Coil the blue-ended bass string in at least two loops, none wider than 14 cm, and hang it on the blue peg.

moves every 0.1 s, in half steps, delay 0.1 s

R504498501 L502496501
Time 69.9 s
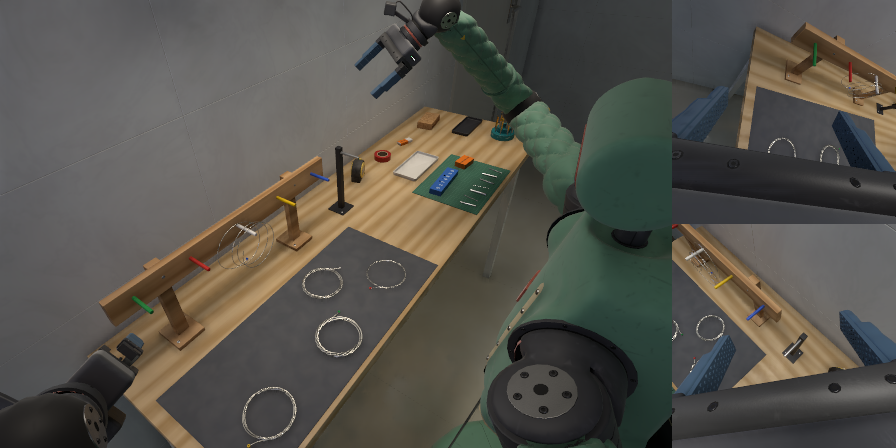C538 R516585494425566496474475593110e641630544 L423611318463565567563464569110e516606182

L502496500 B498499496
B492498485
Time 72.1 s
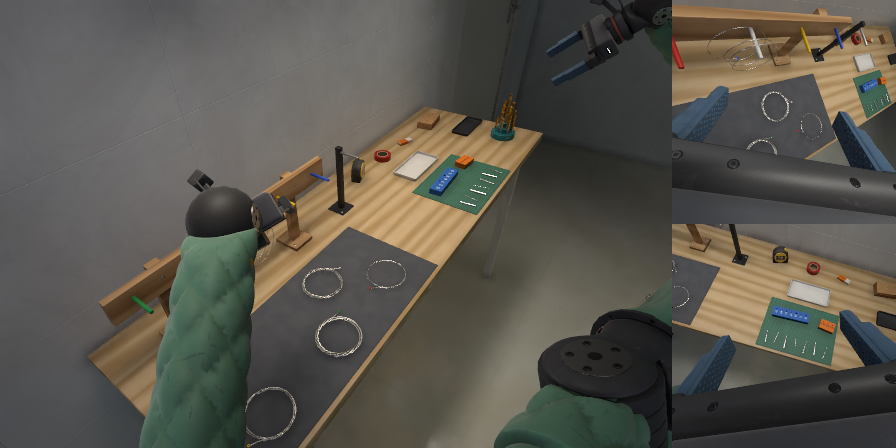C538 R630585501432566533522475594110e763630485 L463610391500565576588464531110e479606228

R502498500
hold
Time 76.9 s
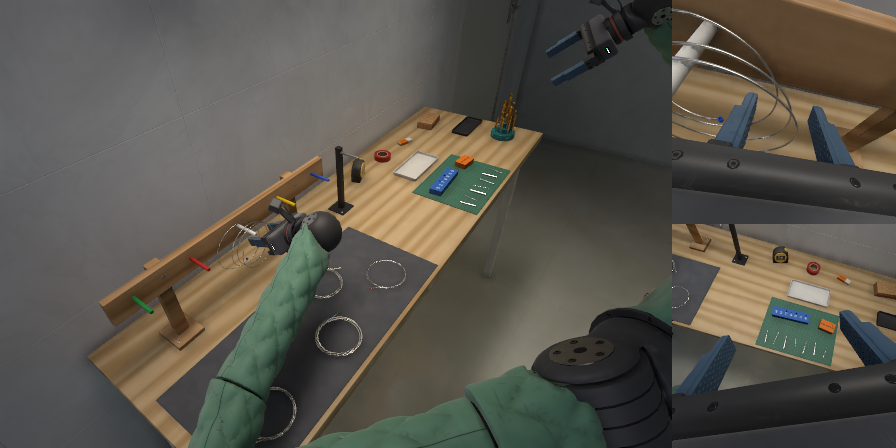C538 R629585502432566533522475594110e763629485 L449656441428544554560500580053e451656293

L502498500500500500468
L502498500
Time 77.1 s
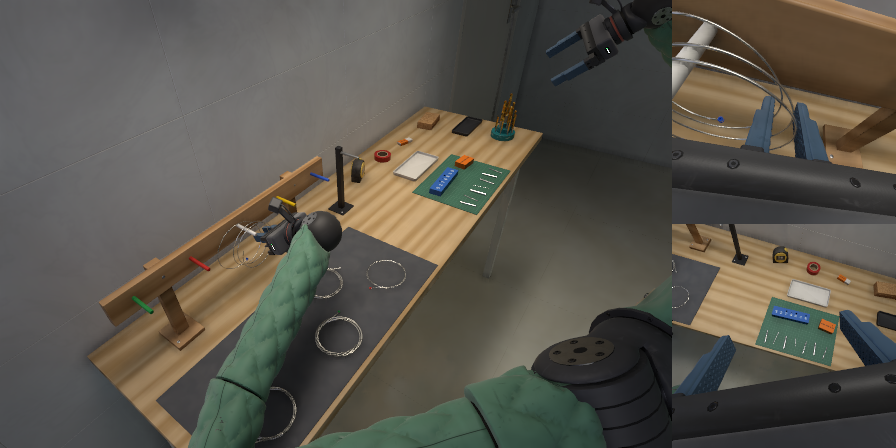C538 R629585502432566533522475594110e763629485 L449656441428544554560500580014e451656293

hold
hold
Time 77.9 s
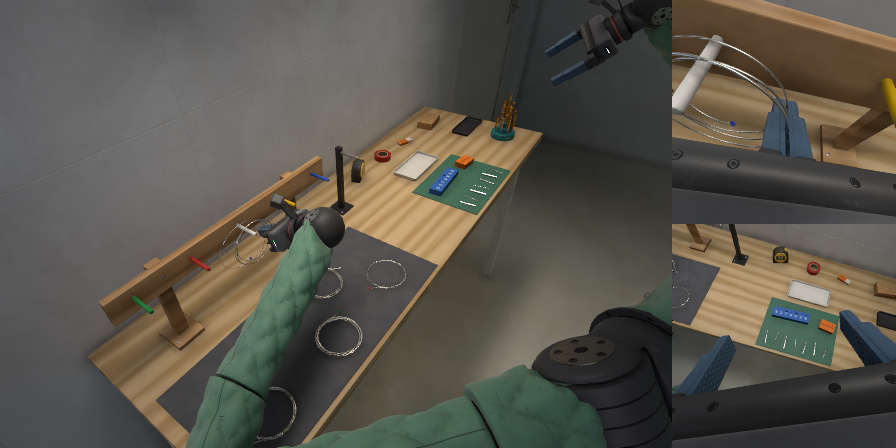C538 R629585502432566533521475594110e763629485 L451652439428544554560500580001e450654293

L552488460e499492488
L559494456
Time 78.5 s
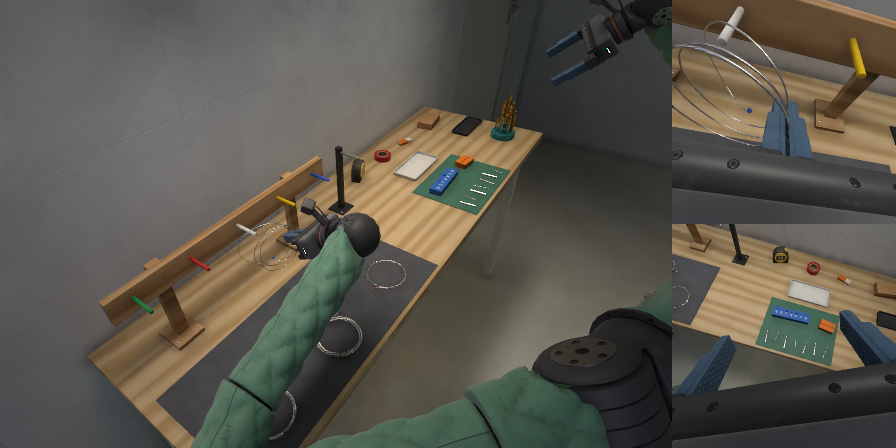C538 R630585501432566533522475594110e763629485 L469649429428544554560500580001e450653292

L569500571
L563498577e510548638
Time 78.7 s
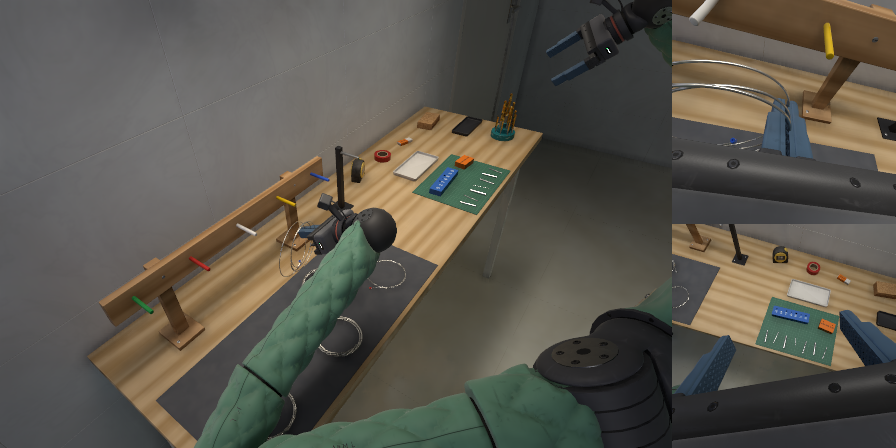C538 R630585502432566533522475594110e763630485 L477649434428544554560500580001e450659304

L563498577e505508627
L563496579e502472621
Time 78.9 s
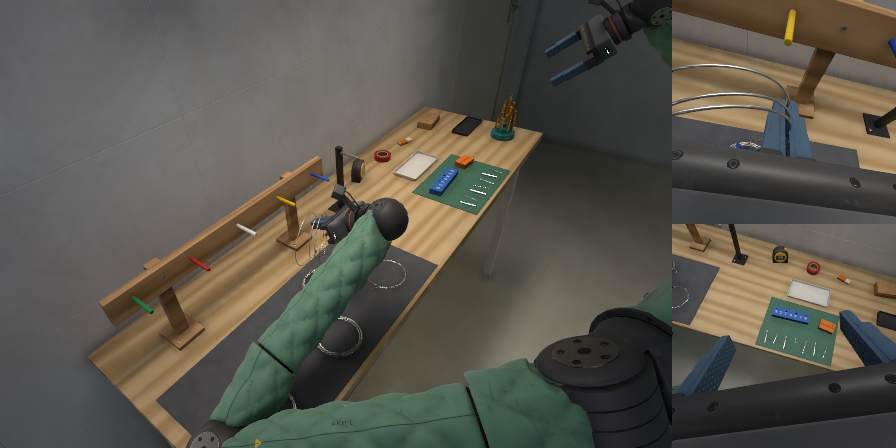C538 R629585502432566533521475594110e762630486 L484650443428544554560500580001e451665318

L564496581e504450621
L564498581e504438613
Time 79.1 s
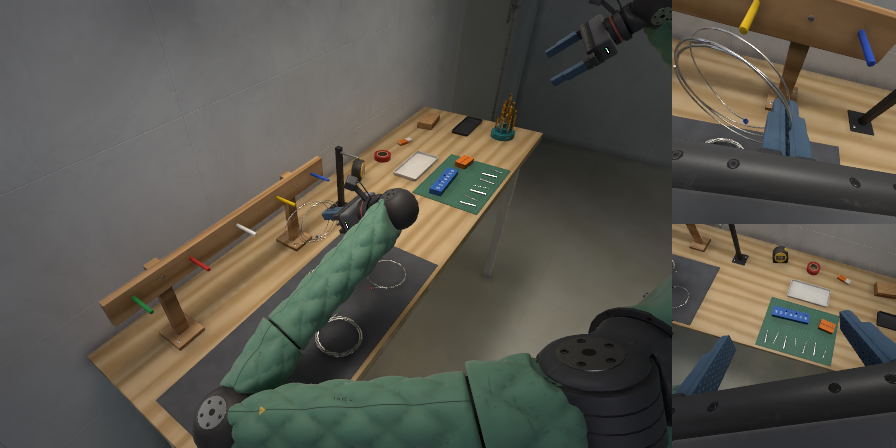C538 R629585502432566533521475594110e763629485 L491650451428544554560500580001e451662331

L559500578e510432607
L546500577e514430596
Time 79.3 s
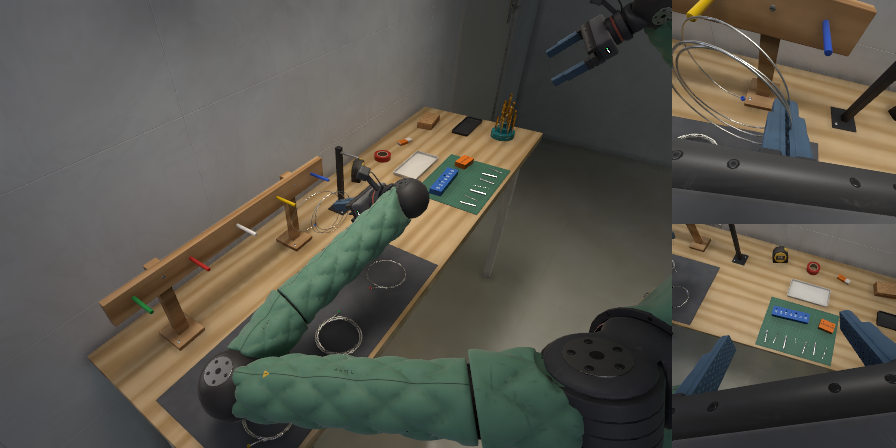C538 R630585502432566533522475594110e763629485 L498650461428544554560500580001e452655344

L534498576e514436581
L515498558e512446555
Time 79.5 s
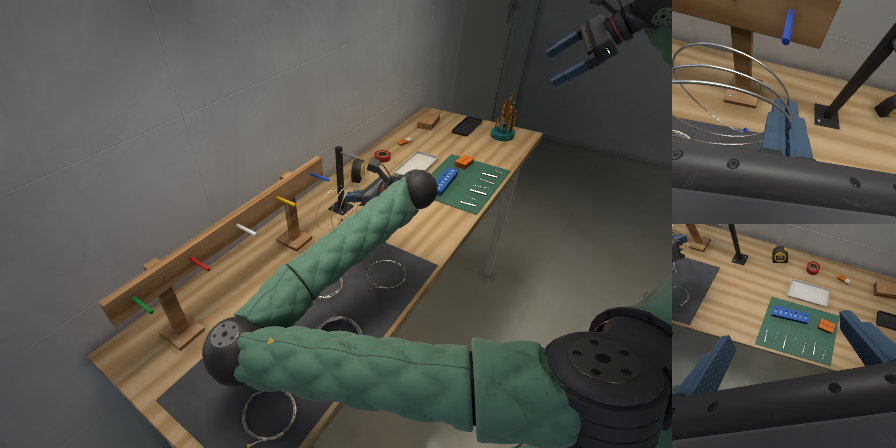C538 R630585502432566533522475594110e763629485 L503650470428543553560501580001e453647354

L504498540e506454533
L499498519e504476517
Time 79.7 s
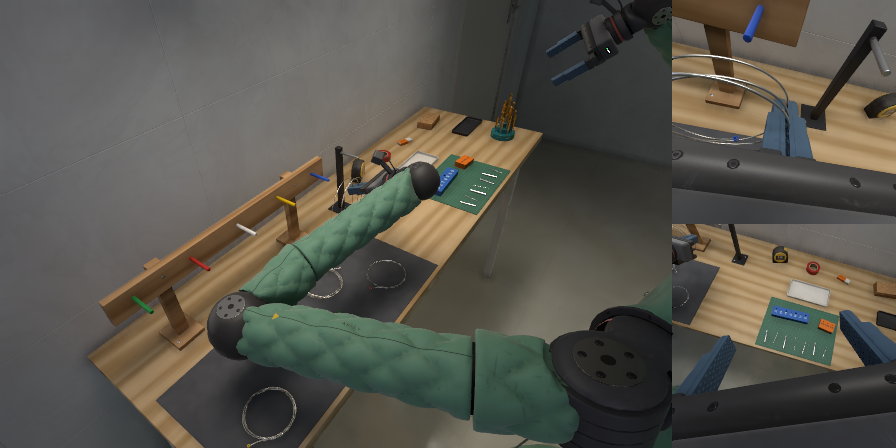C538 R630585502432566533522475594110e763629485 L505650477427544553560501580001e454641361

L499496504e502492508
Le500504502
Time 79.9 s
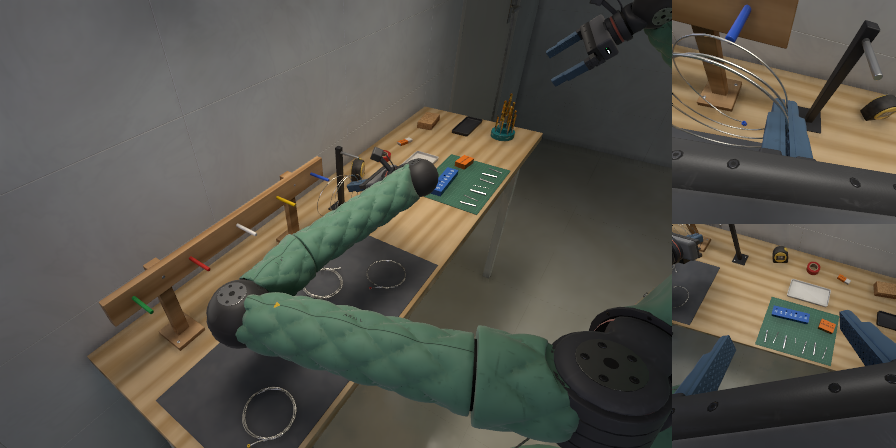C538 R630585502432566533521475594110e762629486 L505650479428544553560501580001e455637363

hold
hold
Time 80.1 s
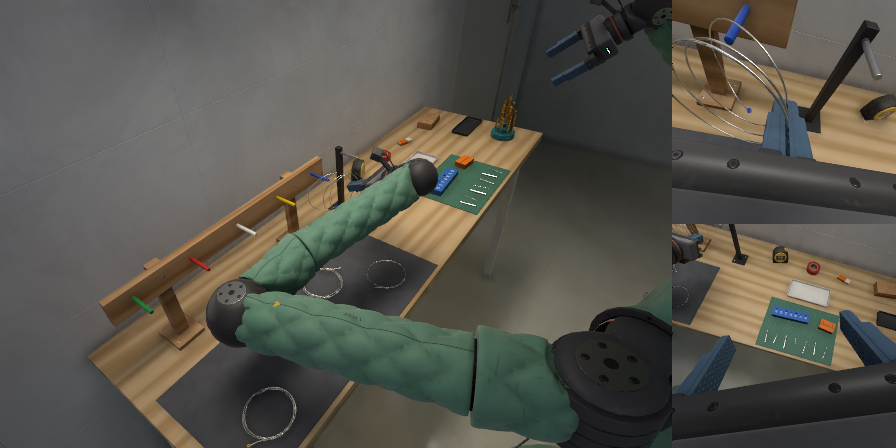C538 R630585502432566533522475594110e763629485 L505650480428544554560500580001e455637363

hold
L500498498
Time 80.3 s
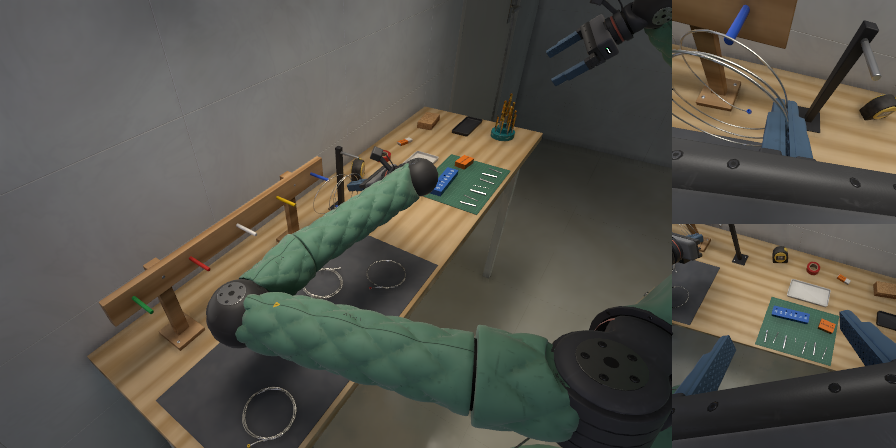C538 R630585502432566533522475594110e763629485 L505650480428544554560500580001e455637363

hold
hold
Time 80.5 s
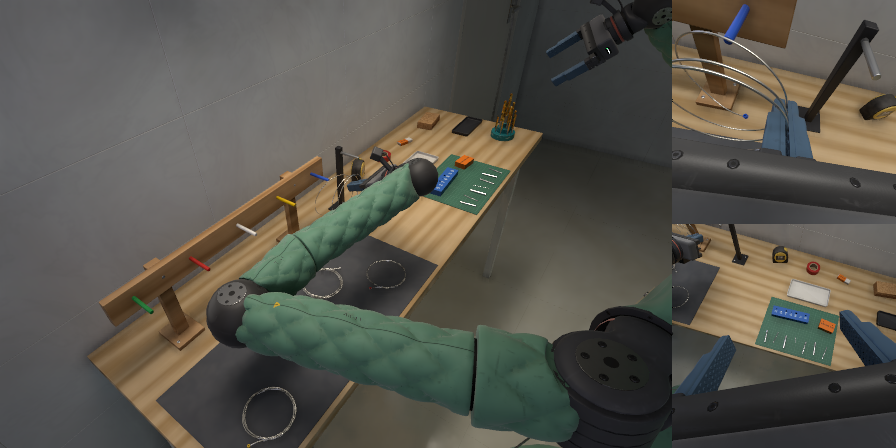C538 R630585502432566533522475594110e763629485 L505650480428544554560500580001e455637363

hold
hold
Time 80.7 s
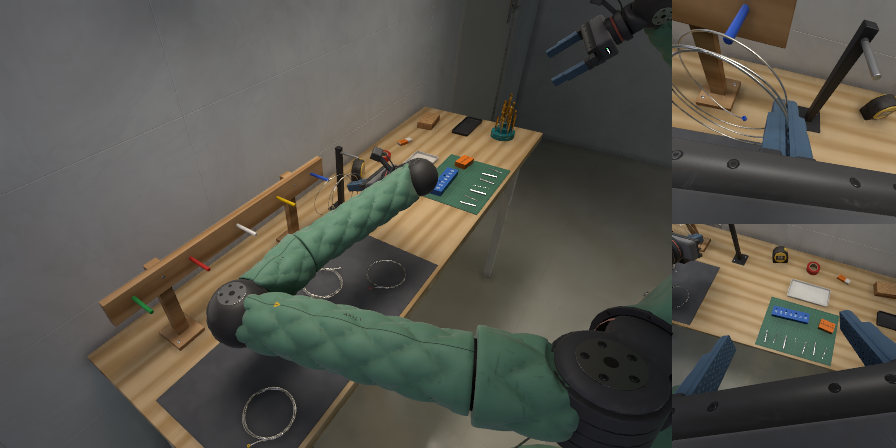C538 R630585502432566533522475594110e763629485 L505650480428544554560500580001e455637363

L498498499
L485498508e498480500
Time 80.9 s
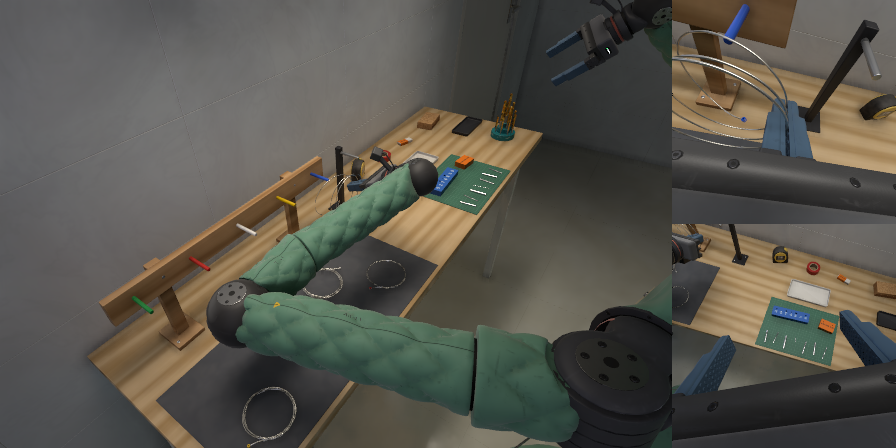C538 R630585502432566533522475594110e763629485 L505650480428544554560500580001e455637363

L469500518e498460499
L459498527e494448493
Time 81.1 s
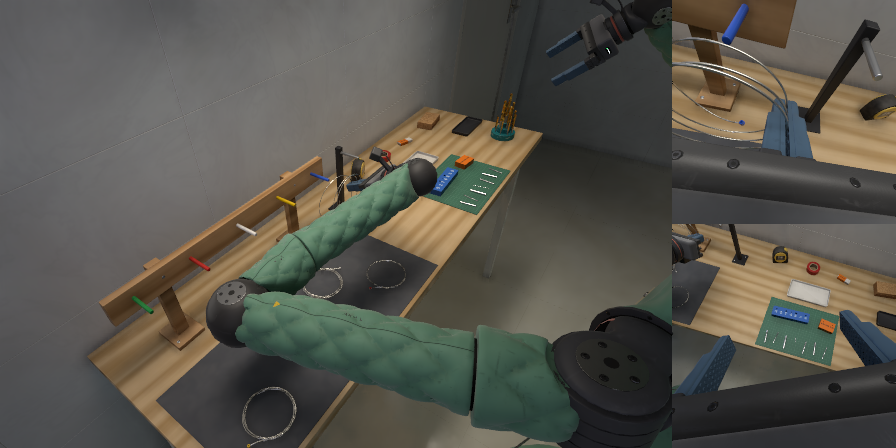C538 R630585502432566533522475594110e763629486 L504651481428544554560500580001e454635362

L456498530e497460497
L453500528e498484499
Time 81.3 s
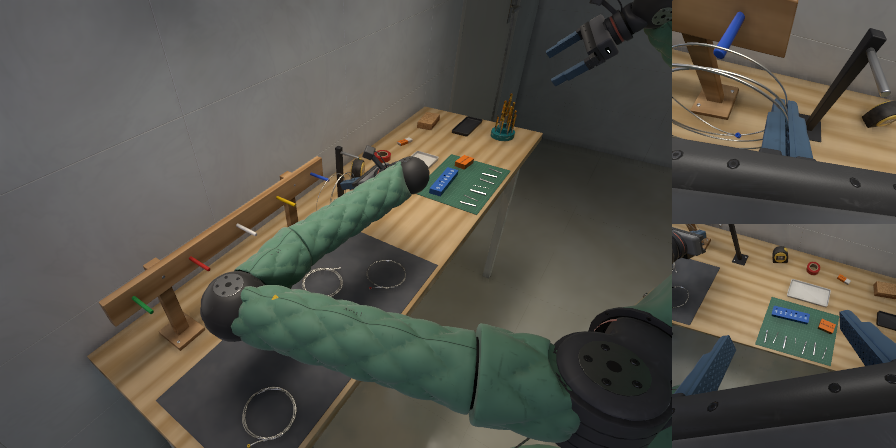C538 R630585502432566533522475594110e763629485 L500651484428544554560500580001e454629361

L453504528e500504500
L459506525e500508500
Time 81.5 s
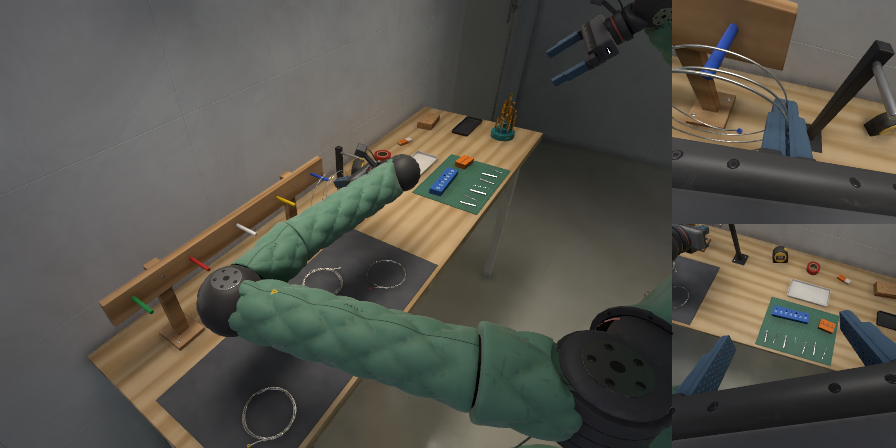C538 R630585502432566533522475594110e763629485 L495651487428544554560501580001e454627361

L471516517
L484520508
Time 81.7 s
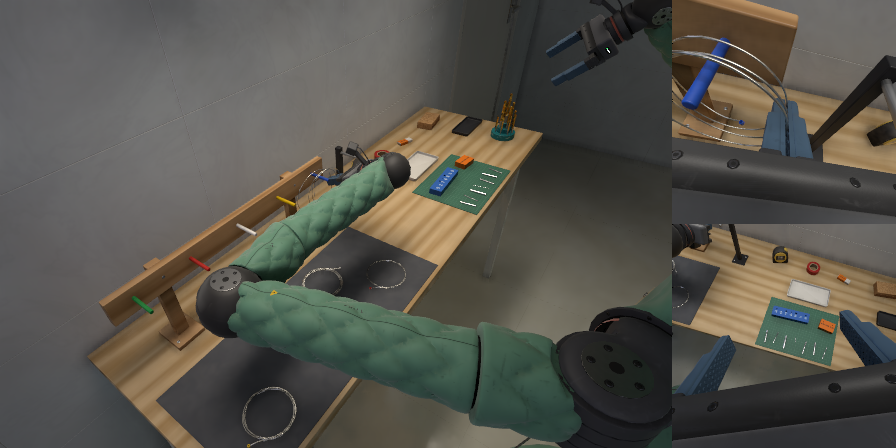C538 R630585502432566533522475594110e763629486 L490652490428544554560500580001e453627360

L491520504
L496512501
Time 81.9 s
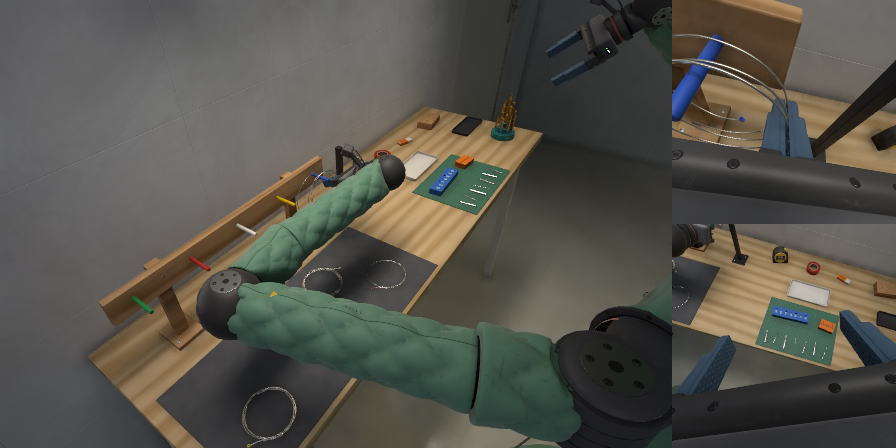C538 R630585502432566533522475594110e763629485 L488655492428544554560500580001e453628360

hold
hold
